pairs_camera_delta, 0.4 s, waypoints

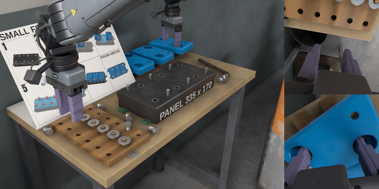R 132 -240 1403, 1 87 48, 52 41 -75, 82. L -174 43 752, 1 87 48, 74 32 -60, 41. Base. Camera 511, -1 -87 -48

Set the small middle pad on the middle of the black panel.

R: position x=+1 y=-37 z=-51 rotation rx=-0.1 ry=-11.6 rz=-6.3 grip=-10 | L: position x=+0 y=+0 z=+0 | base forward=+0 left=+0 turn_left=+0.0
